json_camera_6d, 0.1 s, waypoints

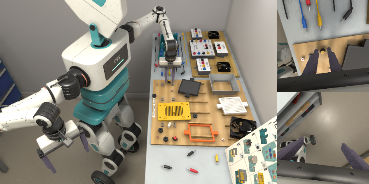R -260 254 863, 6 72 69, -79 46 -40, 128. L 198 -76 1447, 6 72 69, 100 1 -9, 30. Base. Camera 993, -6 -72 -69
{"right": {"position": [-0.260, 0.254, 0.863], "rotation": [0.607, 0.525, -0.597, -0.792, 0.458, -0.404], "gripper": 0.128}, "left": {"position": [0.198, -0.076, 1.447], "rotation": [0.077, -0.693, 0.717, 0.995, 0.013, -0.095], "gripper": 0.030}, "base": [0.000, 0.000, 0.000]}

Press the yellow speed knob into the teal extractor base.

{"right": {"position": [-0.260, 0.254, 0.863], "rotation": [0.612, 0.524, -0.593, -0.789, 0.461, -0.407], "gripper": 0.128}, "left": {"position": [0.198, -0.074, 1.448], "rotation": [0.077, -0.692, 0.718, 0.995, 0.012, -0.096], "gripper": 0.030}, "base": [0.000, 0.000, 0.000]}
